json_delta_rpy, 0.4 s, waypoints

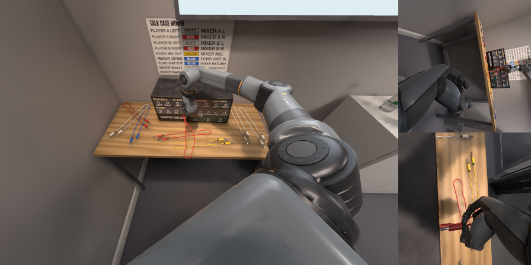R 638 -278 964, 60 24 -76, -76 -12 -64, 0, tips 16 36 108, 24 52 110, 6 44 68, -13 42 60. L 84 146 786, 21 -96 19, -87 -9 49, 24, tips 16 -27 124, 25 -67 125, 6 -67 125, -14 -67 121. Base. Head -32 52. Camera 112 -39 1489, 52 -33 -79, -54 -84 0

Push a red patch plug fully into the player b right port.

{"right": {"position": {"x": 13.0, "y": -9.7, "z": 0.1}, "rotation": {"roll": -0.1, "pitch": -0.2, "yaw": -0.1}, "thumb": {"thumb_x": 2.1, "thumb_y": 6.4, "thumb_z": -3.3}, "index": {"index_x": -1.0, "index_y": -7.2, "index_z": -4.1}, "middle": {"middle_x": 0.0, "middle_y": 0.0, "middle_z": -1.5}, "ring": {"ring_x": 0.0, "ring_y": 0.0, "ring_z": -1.0}}, "left": {"position": {"x": 0.6, "y": -0.4, "z": 0.0}, "rotation": {"roll": 0.0, "pitch": 0.1, "yaw": 0.0}, "index": {"index_x": -0.5, "index_y": 0.5, "index_z": 0.0}, "middle": {"middle_x": 0.0, "middle_y": 0.3, "middle_z": 0.3}, "ring": {"ring_x": -0.4, "ring_y": 0.1, "ring_z": 0.0}}}
